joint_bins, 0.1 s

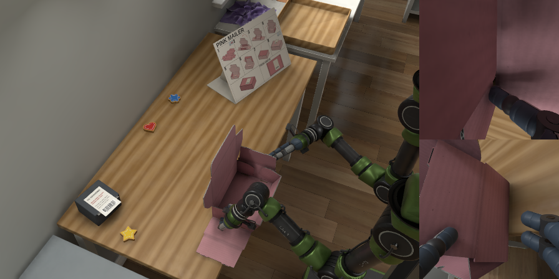R joints 26 -9 113 96 -91 71, 499 -172 870, 64 62 -46, 15 -69 -71, 66, tips 0 -42 146, 12 41 147, -12 41 146. L joints -14 7 110 -28 -95 -77, 583 117 803, 44 -31 -84, 13 95 -28, 0, tips 0 7 144, 12 -7 147, -12 -7 145. Torso joints 516. Base. Camera 291 892 2156, 27 -61 -75, -91 -41 0

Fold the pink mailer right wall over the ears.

128 128 128 129 129 131 137 128 128 128 128 128 128 128 128 128 128 128 128 128 128 128 0 128 128 128 128 128 128 128 128 128 128 128 128 128
